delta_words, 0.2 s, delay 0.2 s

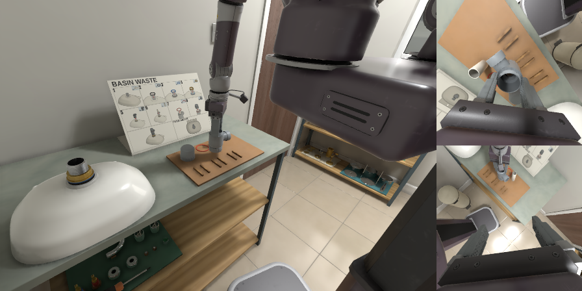R 341 40 688, -42 90 10, -9 -15 98, 94. L 15 333 687, 0 100 1, -20 1 -98, 48. Camera 458, 3 50 86, 100 -6 0

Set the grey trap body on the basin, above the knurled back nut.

R left 1 near 1 tipaway 0 L left 64 up 48 near 53 ccw 19 close 10
